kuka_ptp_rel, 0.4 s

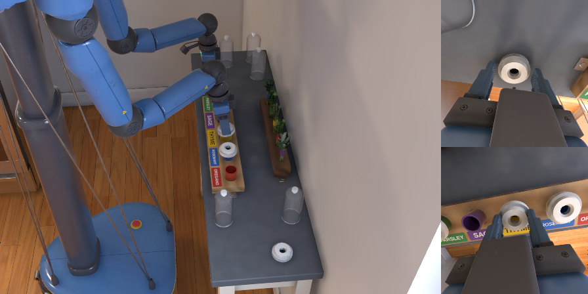R joints -35 8 90 -5 -90 35, 447 18 930, 16 0 -99, 0 -100 0, 45. L joints 25 2 87 0 -89 -24, 415 368 874, 0 0 -100, 0 -100 0, 66. Torso joints 835. Base. Camera 309 -1296 2147, 7 71 -71, 100 -9 0

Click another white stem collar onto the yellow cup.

R: PTP_REL {A1 2.72, A2 4.88, A3 -6.75, A4 4.97, A5 -5.26, A6 -2.42}
R: GRIP(35.4)
L: PTP_REL {A1 -0.01, A2 -0.03, A3 0.07, A4 -0.01, A5 -0.02, A6 0.01}
